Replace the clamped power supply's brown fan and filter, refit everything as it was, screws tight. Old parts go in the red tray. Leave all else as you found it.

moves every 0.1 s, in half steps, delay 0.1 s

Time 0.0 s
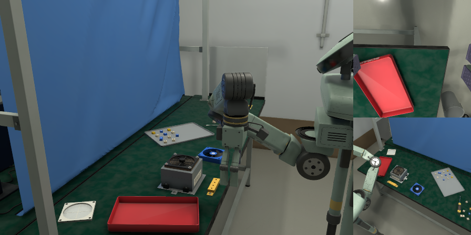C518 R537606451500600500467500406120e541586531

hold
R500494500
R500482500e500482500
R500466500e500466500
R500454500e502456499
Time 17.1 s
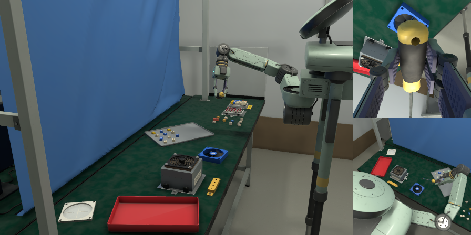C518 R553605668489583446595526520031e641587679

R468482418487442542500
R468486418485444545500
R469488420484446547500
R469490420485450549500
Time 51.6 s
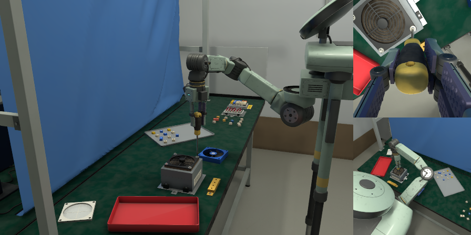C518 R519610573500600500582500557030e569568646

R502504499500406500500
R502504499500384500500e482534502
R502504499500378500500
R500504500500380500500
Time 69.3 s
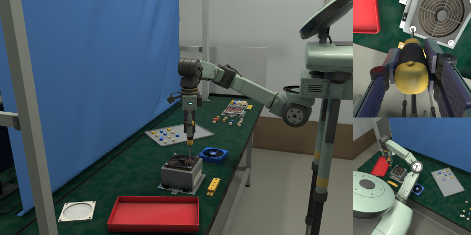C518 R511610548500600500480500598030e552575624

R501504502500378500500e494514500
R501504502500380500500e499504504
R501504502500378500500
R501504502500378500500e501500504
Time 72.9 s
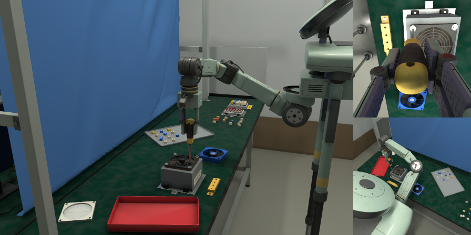C518 R511609549500600500419500558030e556568624

R498498501500618500500e499500498
R498500501500622500500e497504499
R498500501500620500500e500500500
R497500499500620500500e499500498
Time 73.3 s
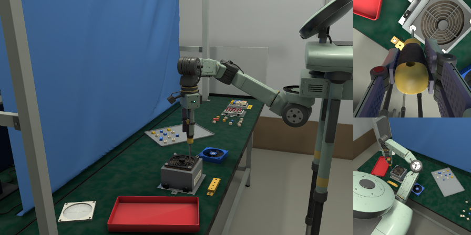C518 R510609549501600500494500600030e555568624

R498500501500618500500e504492499
R498500501500622500500e500500500
R499498503500614500500
R500500500500570500500e504492499
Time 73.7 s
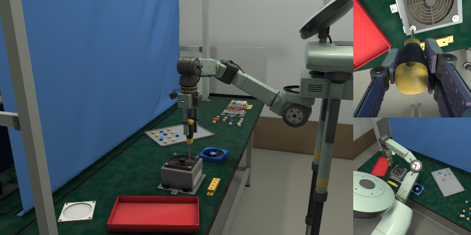C518 R510609549500600500571500570030e556567624

hold
R500500500500504500500
hold
R500500500
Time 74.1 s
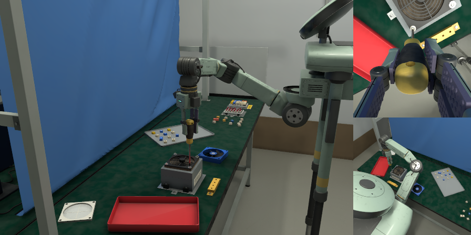C518 R510609549500600500579500561030e556567624

R500506500
R500510500500492500500
R500508500500452500500
R501504497500406500500
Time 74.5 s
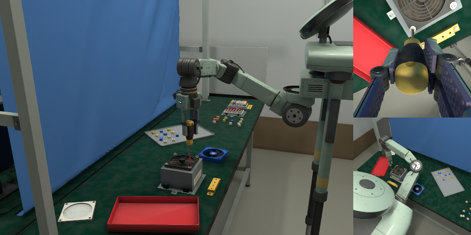C518 R510610549500600500569500572030e555568625

R501504497500386500500
R502504499500382500500
R502504499500378500500
R500504500500380500500e483540499
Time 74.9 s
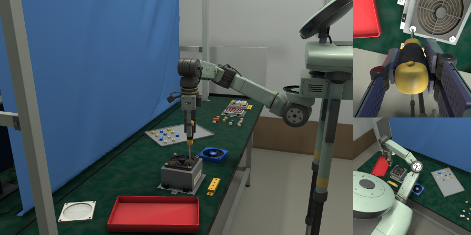C518 R510610548500600500490500600030e552574624

R501504502500380500500e490524501
R501504502500380500500e499506504
R501504502500380500500
R501504502500378500500e503498503
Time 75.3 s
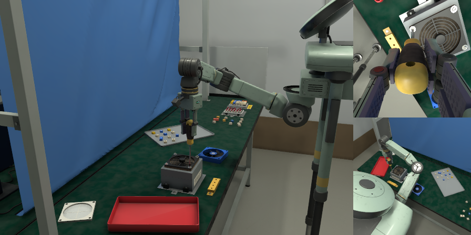C518 R511610549500600500417500555030e551578624

R499504503500380500500
R501504502500378500500e503496503
R499504503500380500500e503494503
R499504503500382500500
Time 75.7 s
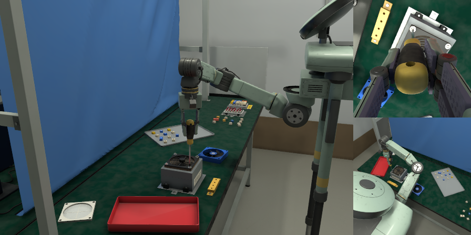C518 R511610549500600500404500471030e552577625

R499504503500378500500e501500502
R498502501500380500500
R498504501500378500500e498504501
R498504501500380500500e503496501
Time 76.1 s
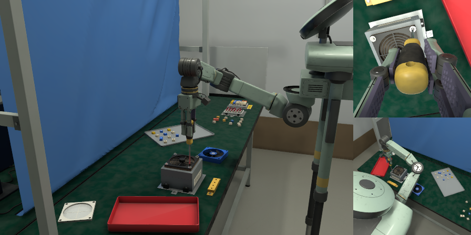C518 R511610549500600500463500407030e551578625

R498504501500378500500
R498504501500380500500e503494501
R497504499500380500500
R497504499500388500500
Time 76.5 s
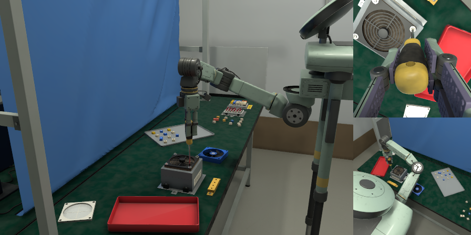C518 R510610549500600500549500413030e551577625

R497504499500428500500
R498504501500474500500
R500504500500496500500
hold
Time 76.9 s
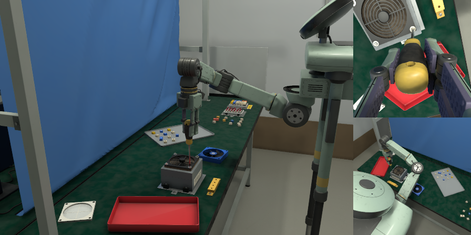C518 R510610549500600500574500433030e550579624

R498502501
R498496501
R500492500500510500500
R502490499501550502500
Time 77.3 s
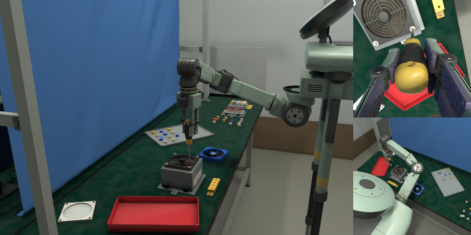C518 R510610549500600500572500431030e550579624

R503494501500594500500
R503498501500614500500
R501500502500618500500
R502500499500618500500
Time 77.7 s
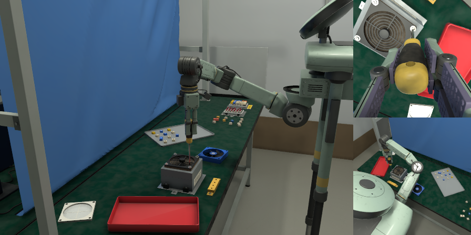C518 R510609550500600500504500400030e553573625

R502500499498620501500e520462502
R502500499500620500500e515472501
R502498499500620500500e506488498
R501498497500620500500e499500498
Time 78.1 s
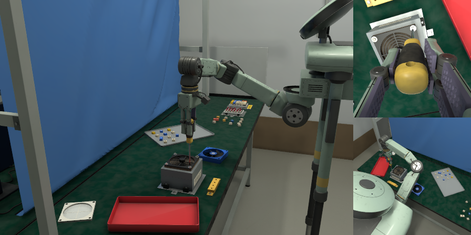C518 R511609549500600500424500435030e556568625

R499500498500618500500e499500498
R499500498498618501500e500500500
R499500498498620501500e497502499
R499498498500622500500
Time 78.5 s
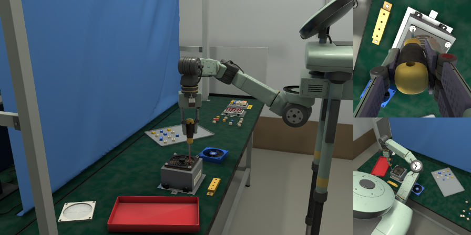C518 R511609549500600500401500516030e556568625

R499498498500620500500e499498496
R499498498500618500500e499500498
R498502501500618500500e497504499
R498500501500620500500e502496499
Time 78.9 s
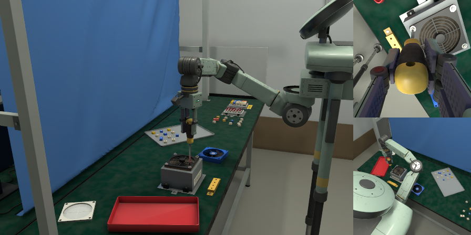C518 R510609549500600500450500587030e556568624

R499500498500620500500e497504499
R498498501500620500500e499498498
R498500501500622500500e497504499
R498500501500622500500e502496499
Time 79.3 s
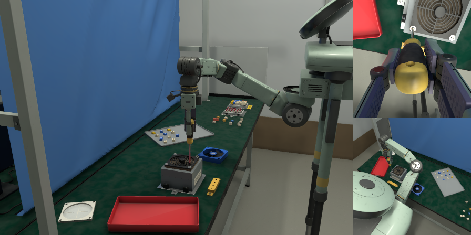C518 R510609549500600500536500593030e556568624

R498500501500612500500e497504499
R499498503500572500500
hold
R502500499500504500500
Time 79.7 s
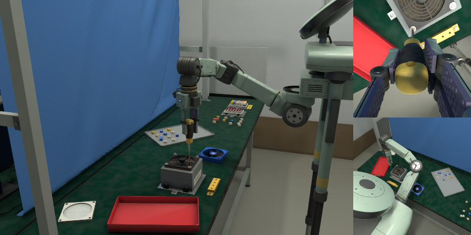C518 R510609549500600500579500561030e556568624

hold
hold
R500504500
R500510500500492500500
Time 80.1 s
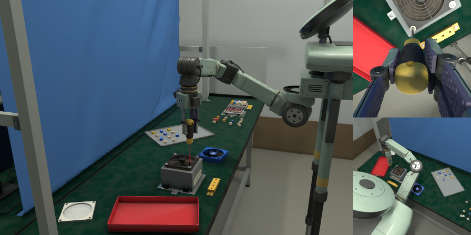C518 R510609549500600500579500561030e556568624

R500510500500452500500e488524502
R499504498500406500500
R499502498500386500500
R502502499500380500500
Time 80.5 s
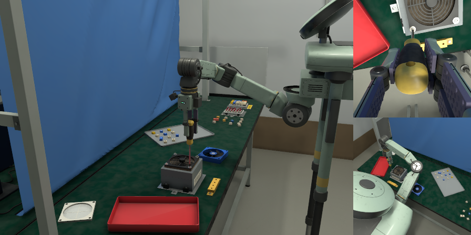C518 R510610548500600500534500594030e553573624

R502502499500380500500
R502502499500378500500
R500502500500378500500e496510501
R501502502500378500500
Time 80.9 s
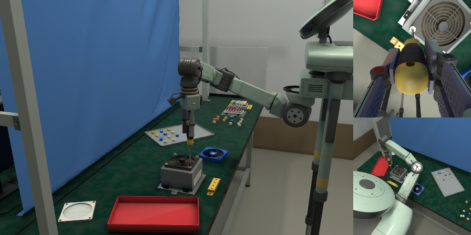C518 R511610548500600500447500585030e551577624

R501502502500382500500e504496505
R501502502500382500500
R501502502500382500500e501500504
R501502502500380500500e503494503
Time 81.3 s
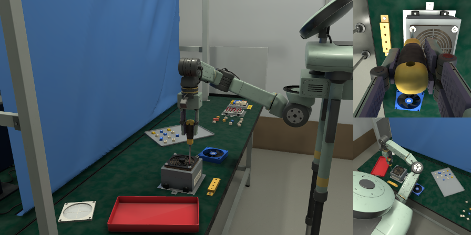C518 R511610549500600500401500513030e551578624

R499502503500382500500
R499502503500380500500e503498503
R498502501500382500500
R498502501500382500500e503498501
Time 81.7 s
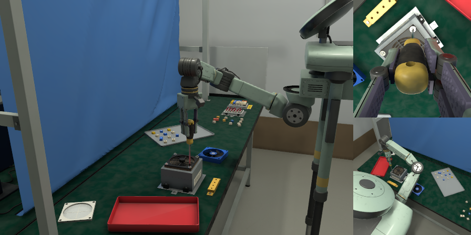C518 R511610549500600500427500432030e551578625

R498502501500380500500e503496501
R498502501500380500500
R498502501500378500500e501498502
R498502501500382500500
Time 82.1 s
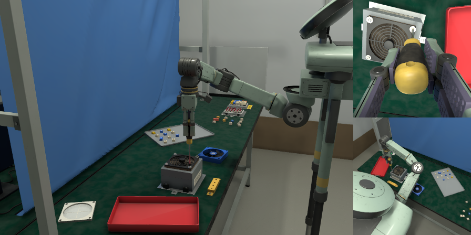C518 R510610549500600500507500400030e551577625

R497502499500380500500
R497502499500386500500
R497502499500432500500
R500502500500474500500
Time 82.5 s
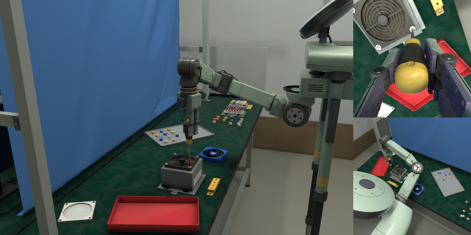C518 R510610549500600500572500431030e550581624

hold
hold
R500496500
R500490500500510500500
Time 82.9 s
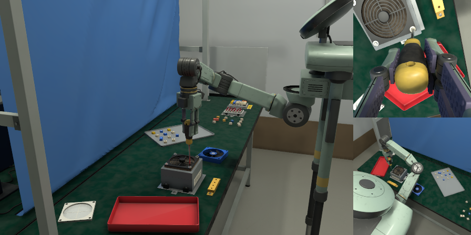C518 R510610549500600500574500433030e549581624

R500490500500550500500
R502494499501594502500
R502498499500616500500e517466507
R502500499500618500500
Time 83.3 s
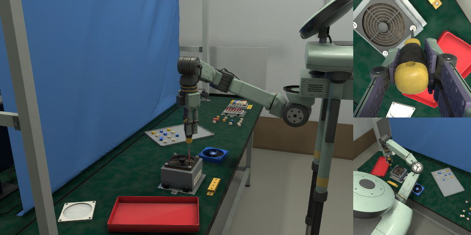C518 R510609549500600500526500403030e552576624

R503500501500622500500
R502498499500620500500
R502498499498620501500
R502500499498622501500
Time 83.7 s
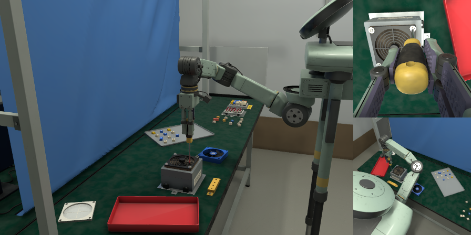C518 R511609549500600500441500420030e555569625

R502500499500618500500e503490497
R501498497500618500500e499498496
R499500498500620500500e497502497
R499498498500620500500e499500498
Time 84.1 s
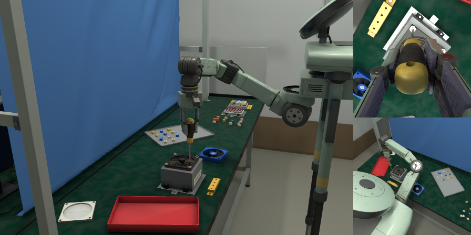C518 R511609549500600500400500494030e556567625

R499498498500622500500e500502500
R499500498500618500500e501498497
R497500499500618500500e499502498
R497498499500618500500e499498498
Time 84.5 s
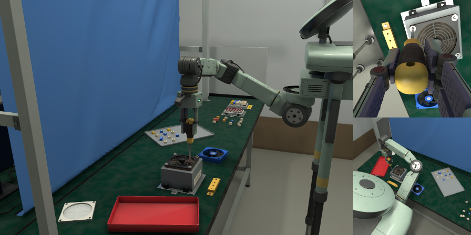C518 R511609548500600500432500574030e556568624

R500500500500622500500e497502499
R500500500500622500500e500498500
R498500501500618500500e499500498
R498498501500620500500e499498498
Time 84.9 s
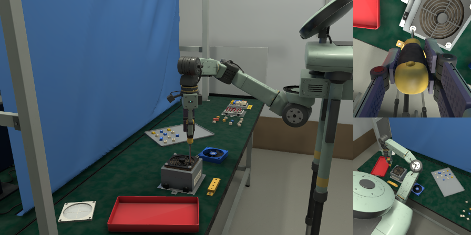C518 R510609548500600500515500599030e556567624

R498500501500622500500e497504499
R498500501500610500500
R498506501500568500500
R500510500500518500500
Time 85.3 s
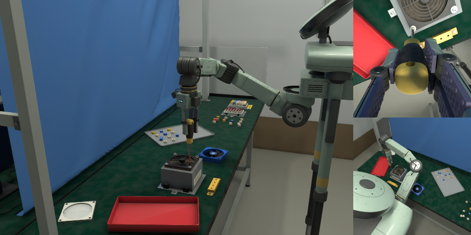C518 R510609549500600500578500563030e556566624

R502510499500456500500
R502504499500406500500
R502502499500384500500
R502502499500380500500
